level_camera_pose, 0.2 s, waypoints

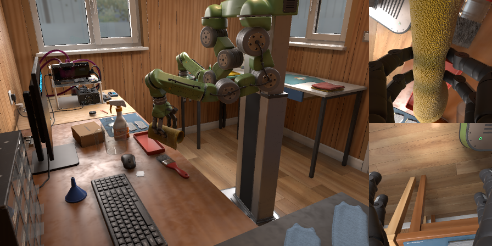R -12 482 1760, 0 100 0, 30 0 -95, 126, tips 18 -74 147, 18 74 147, -18 74 147, -18 -74 147. L -93 476 1150, 12 98 14, -64 18 -75, 35, tips 19 26 147, 18 -26 147, -18 -27 147, -18 24 147. Base. Camera 597, -1 35 94, 100 2 0
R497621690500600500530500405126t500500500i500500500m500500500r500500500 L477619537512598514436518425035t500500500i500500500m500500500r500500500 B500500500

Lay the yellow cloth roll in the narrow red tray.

L473621550513598512424517437020t500482494i500522493m500523493r500478493
